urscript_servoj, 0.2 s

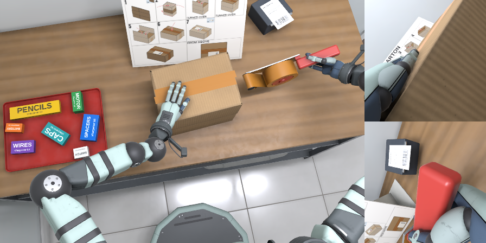R joints 90 61 65 49 11 -50 43, 637 -439 205, 51 86 1, 42 -24 -88, 14, tips 9 22 103, 17 45 104, 3 51 105, -11 47 102. L joints 96 32 60 111 8 45 -67, 553 15 145, 39 -19 -90, -80 42 -43, 25, tips 45 -88 63, 23 -121 81, 4 -129 85, -15 -122 81. Torso joints 781. Base. Camera 231 59 1222, 25 -5 -97, -18 -98 1
servoj([1.5729, 1.0606, 1.1364, 0.8491, 0.1905, -0.8658, 0.7504]) # right
rq_move(212) # right
set_thumb([0.009, 0.022, 0.103]) # right
set_index([0.017, 0.045, 0.104]) # right
set_middle([0.003, 0.051, 0.105]) # right
set_ring([-0.011, 0.047, 0.102]) # right
servoj([1.6827, 0.5532, 1.0390, 1.9328, 0.1401, 0.7860, -1.1645]) # left
rq_move(177) # left
set_thumb([0.045, -0.088, 0.063]) # left
set_index([0.023, -0.121, 0.081]) # left
set_middle([0.004, -0.129, 0.085]) # left
set_ring([-0.015, -0.122, 0.081]) # left
set_torso([0.781])
set_base([0.000, 0.000, 0.0000])

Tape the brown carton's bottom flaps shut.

servoj([1.4669, 1.0324, 1.2068, 0.7723, 0.1237, -0.9235, 0.7996]) # right
rq_move(253) # right
set_thumb([0.015, 0.047, 0.094]) # right
set_index([0.016, 0.031, 0.098]) # right
set_middle([0.004, 0.038, 0.098]) # right
set_ring([-0.010, 0.044, 0.100]) # right
servoj([1.6784, 0.5428, 1.0435, 1.9159, 0.1954, 0.7587, -1.1333]) # left
rq_move(225) # left
set_index([0.023, -0.115, 0.086]) # left
set_middle([0.005, -0.121, 0.093]) # left
set_ring([-0.015, -0.120, 0.083]) # left
set_base([0.000, 0.000, -0.0004])
